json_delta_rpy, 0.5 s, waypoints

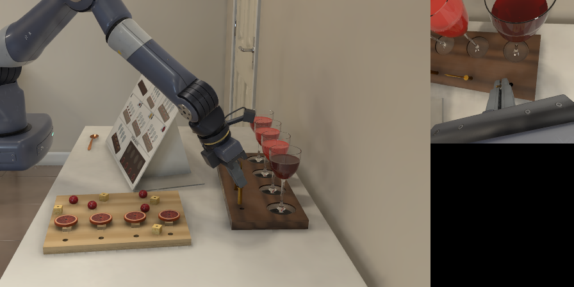R 660 -245 907, 46 20 -86, 40 -92 0, 2. Base. Camera 500 -1331 1348, 9 95 -31, 100 -8 3

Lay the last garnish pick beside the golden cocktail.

{"arm": {"position": {"x": 2.0, "y": -8.9, "z": -4.6}, "grip": 0.00}, "base": {"forward": 0.1, "left": -0.5, "turn_left": 0.0}}
